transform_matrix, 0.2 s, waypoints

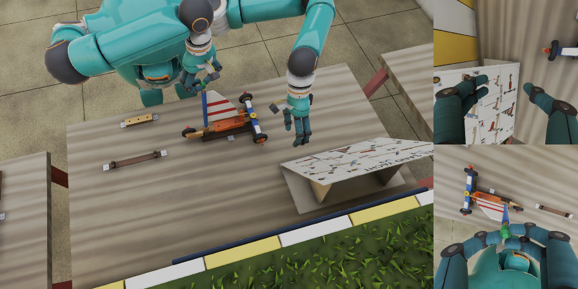R 368 117 1115, 1 -1 -100, 33 -94 1, 6, tips 0 -14 130, 12 12 131, -12 5 129. L 541 362 1005, 43 0 -90, -90 2 -43, 59, tips 0 39 145, 12 -38 147, -12 -38 146. Base. Camera 805 45 1715, -38 10 -92, 26 97 0
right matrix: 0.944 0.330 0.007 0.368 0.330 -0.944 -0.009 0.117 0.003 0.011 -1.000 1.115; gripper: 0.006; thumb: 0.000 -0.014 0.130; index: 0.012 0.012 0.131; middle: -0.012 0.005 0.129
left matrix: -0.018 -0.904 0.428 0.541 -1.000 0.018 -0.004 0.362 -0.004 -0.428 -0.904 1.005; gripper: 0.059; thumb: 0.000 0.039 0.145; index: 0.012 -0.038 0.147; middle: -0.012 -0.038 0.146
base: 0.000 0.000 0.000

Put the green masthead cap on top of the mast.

right matrix: 0.944 0.331 0.008 0.369 0.331 -0.944 -0.009 0.117 0.004 0.011 -1.000 1.112; gripper: 0.000; thumb: 0.000 -0.011 0.129; index: 0.012 0.005 0.127
left gripper: 0.060; middle: -0.012 -0.038 0.147
